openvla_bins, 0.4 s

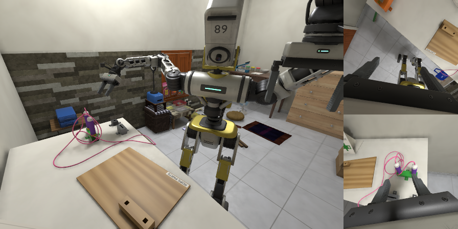R -398 -125 890, -38 89 -25, -86 -24 46, 58. L 292 -32 352, -2 90 43, -90 -20 38, 110. Base. Camera 526, 2 -90 -43

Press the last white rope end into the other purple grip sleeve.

128 128 128 130 128 128 142 128 128 128 128 128 128 255 128 128 128
